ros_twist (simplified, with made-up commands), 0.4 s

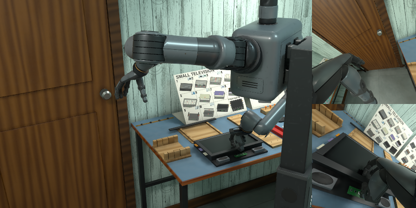R 227 -188 35, -5 1 -100, 74 -67 -4, 7, tips 15 31 107, 26 66 110, 6 44 66, -14 43 58. L 530 199 386, 0 1 -100, -100 0 0, 96, tips 17 13 122, 29 -106 123, 6 -107 125, -18 -107 121. Base. Camera -432 1310 968, 56 -73 -39, -81 -59 -5

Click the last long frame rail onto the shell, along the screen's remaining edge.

right_twist: {linear: {x: 0.013, y: -0.005, z: 0.033}, angular: {x: 0.00, y: 0.00, z: 0.00}}
right_gripper: {position: 0.009}
right_thumb: {thumb_x: 0.003, thumb_y: -0.002, thumb_z: 0.001}
right_index: {index_x: 0.001, index_y: -0.005, index_z: -0.002}
right_middle: {middle_x: 0.000, middle_y: 0.000, middle_z: 0.013}
right_ring: {ring_x: 0.001, ring_y: -0.003, ring_z: 0.015}
left_twist: {linear: {x: 0.000, y: 0.000, z: 0.000}, angular: {x: 0.00, y: 0.00, z: 0.00}}
left_gripper: {position: 0.096}
left_thumb: {thumb_x: 0.000, thumb_y: 0.000, thumb_z: 0.000}
left_index: {index_x: 0.000, index_y: 0.000, index_z: 0.000}
left_middle: {middle_x: 0.000, middle_y: 0.000, middle_z: 0.000}
left_ring: {ring_x: 0.000, ring_y: 0.000, ring_z: 0.000}
cmd_vel: {linear: {x: 0.000, y: 0.000}, angular: {z: 0.000}}
